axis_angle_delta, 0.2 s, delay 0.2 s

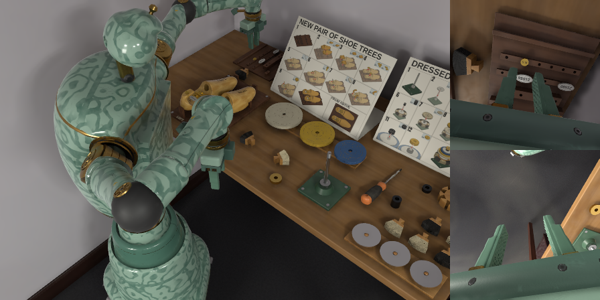R 337 -186 1120, -1 0 -100, 7 100 0, 53. L 350 713 940, 1 -1 -100, 61 79 0, 23. Base. Camera 504 -944 1982, -13 70 -71, 99 13 -6

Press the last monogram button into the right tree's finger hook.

right position: 0.1 0.1 0.0; rotation: -0.55 0.84 0.06 0.1
left position: 0.1 0.1 -0.6; rotation: -0.40 0.91 -0.04 0.1
base: 0.0 0.0 0.0
